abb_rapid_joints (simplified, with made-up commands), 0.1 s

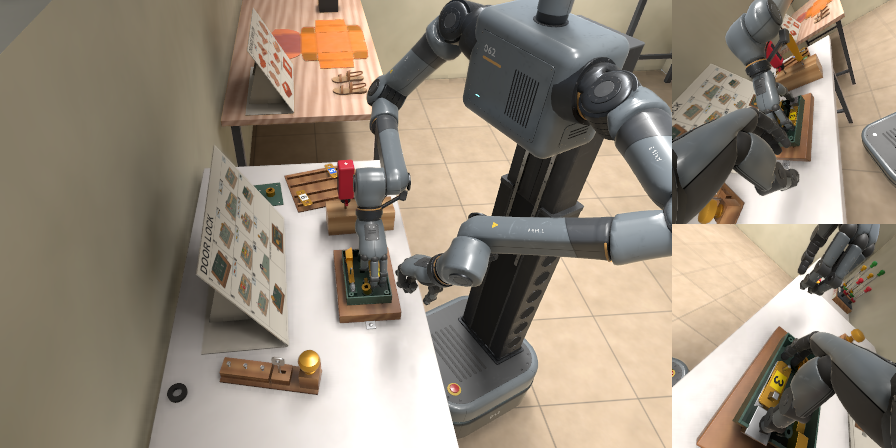R joints 21 35 -60 109 36 -56 -2, 431 -6 61, -3 -10 -99, 39 91 -11, 87, tips 17 -5 124, 28 97 124, 6 100 124, -13 40 66. L joints 48 80 -78 126 89 -30 -34, 426 165 143, 1 0 -100, -19 98 0, 34, tips 17 -22 124, 26 -72 124, 6 -72 125, -13 -40 66. Torso joints 850. Base. Camera 905 698 1005, -33 -65 -69, -89 47 -1
T_ROB_R: MoveAbsJ [21.1,35.2,-59.7,108.6,35.6,-56.3,-2.5], v10, fine, tool0;
T_ROB_R: g_MoveTo 87.0;
T_ROB_R: Set_thumb [16.9,-5.4,123.6];
T_ROB_R: Set_index [28.1,96.6,124.4];
T_ROB_R: Set_middle [5.6,99.5,124.4];
T_ROB_R: Set_ring [-13.1,40.2,65.6];
T_ROB_L: MoveAbsJ [47.5,80.5,-78.4,125.9,88.6,-30.4,-33.7], v10, fine, tool0;
T_ROB_L: g_MoveTo 33.8;
T_ROB_L: Set_thumb [17.0,-21.6,123.5];
T_ROB_L: Set_index [25.8,-71.8,124.3];
T_ROB_L: Set_middle [5.6,-71.9,125.0];
T_ROB_L: Set_ring [-13.1,-40.2,66.3];
Set_torso [850.3];
Set_base [0.0,0.0,0.0];

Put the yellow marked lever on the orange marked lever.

T_ROB_R: MoveAbsJ [21.1,35.1,-59.7,108.5,35.6,-56.2,-2.5], v10, fine, tool0;
T_ROB_R: g_MoveTo 86.8;
T_ROB_R: Set_thumb [16.7,-5.2,123.7];
T_ROB_R: Set_index [27.8,96.8,124.4];
T_ROB_R: Set_middle [5.6,100.2,124.3];
T_ROB_R: Set_ring [-13.2,40.2,66.4];
T_ROB_L: MoveAbsJ [47.5,80.4,-78.4,125.8,88.7,-30.4,-33.7], v10, fine, tool0;
T_ROB_L: g_MoveTo 33.5;
T_ROB_L: Set_thumb [16.9,-21.6,123.6];
T_ROB_L: Set_index [25.7,-71.2,124.3];
T_ROB_L: Set_ring [-13.2,-40.2,66.4];
